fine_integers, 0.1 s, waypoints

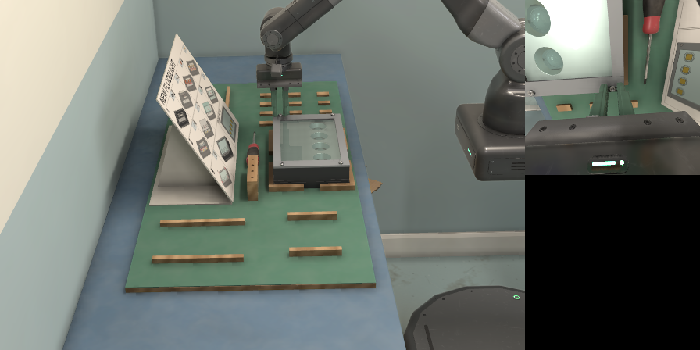R 611 -137 87, -1 0 -100, 100 2 -1, 14. Base. Camera 618 1711 932, 2 -87 -49, -100 -1 -3
61058,-13650,8721,-21971,-22348,58,1356,0,0,0

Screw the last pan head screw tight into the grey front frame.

61044,-13681,8646,-18623,-25211,71,1356,-12,-14,0
